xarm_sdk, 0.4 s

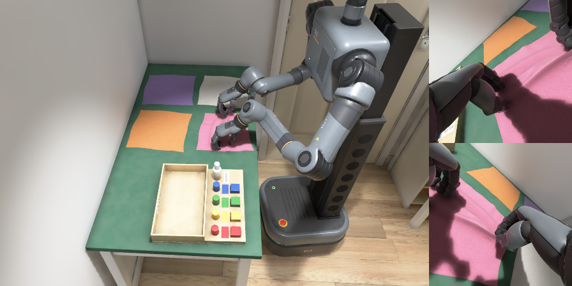R 436 -138 39, 0 1 -100, 99 -13 0, 0, tips 17 46 121, 24 57 124, 6 57 124, -13 52 121. L 466 30 17, 1 1 -100, -100 8 -1, 31, tips 17 -23 123, 26 -70 125, 6 -71 125, -15 -71 121. Base. Camera 602 1020 1051, -6 -69 -72, -100 9 0
right.set_servo_cartesian([436.4, -137.9, 38.9, -180.0, -0.6, 82.6])
right.set_gripper_position(0)
right.move_thumb(16.5, 45.6, 120.7)
right.move_index(24.4, 56.9, 124.1)
right.move_middle(5.6, 56.8, 124.0)
right.move_ring(-13.0, 52.0, 121.3)
left.set_servo_cartesian([466.4, 29.8, 17.3, -179.5, 0.4, -94.6])
left.set_gripper_position(277)
left.move_thumb(16.8, -22.9, 123.4)
left.move_index(25.6, -70.3, 124.9)
left.move_middle(5.6, -71.1, 124.7)
left.move_ring(-14.7, -70.9, 120.9)
base.move(0.0, 0.0, 0.0)

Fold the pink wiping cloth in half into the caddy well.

right.move_thumb(20.6, 69.4, 107.4)
right.move_index(23.4, 38.9, 116.0)
right.move_middle(5.6, 48.0, 120.1)
right.move_ring(-13.2, 52.7, 121.3)
left.set_servo_cartesian([466.8, 29.6, 12.6, -179.5, 0.4, -94.6])
left.move_thumb(16.9, -22.4, 123.2)
left.move_index(26.1, -70.2, 124.9)
left.move_middle(5.6, -70.9, 124.7)
left.move_ring(-14.6, -71.1, 120.9)
base.move(-0.1, 0.0, 0.0)
